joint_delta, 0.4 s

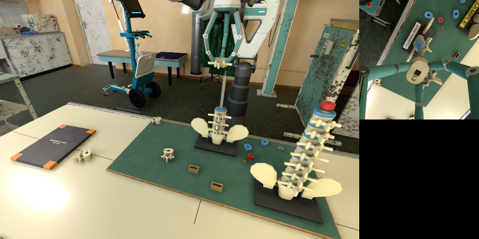R joints 110 31 -96 83 -76 95 -130, 563 -82 1115, 3 0 -100, 100 2 3, 35, tips 0 -24 199, 21 12 199, -21 12 199. Torso joints 370. Base. Camera 1201 1 1253, -80 -30 -52, -34 94 -1

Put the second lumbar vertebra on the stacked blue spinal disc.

R484478497500494487520485t500509498i490492497m509492496 B500500500
